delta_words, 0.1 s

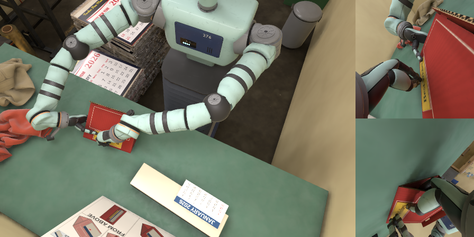R -308 883 371, 84 34 -44, 25 47 85, 1, tips 12 26 104, 18 38 98, 5 42 105. L -253 878 319, -9 100 1, 99 9 9, 0, tips 12 -41 102, 19 -43 105, 2 -40 104. Base. Camera 904, 2 90 44, 100 -2 0

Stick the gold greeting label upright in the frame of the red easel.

R left 1 near 1 tipaway 0 close 1t506510497i499493496m498498496 L right 1 up 8 near 2 tipaway 0t500501500i500499501m500499500 B500500500
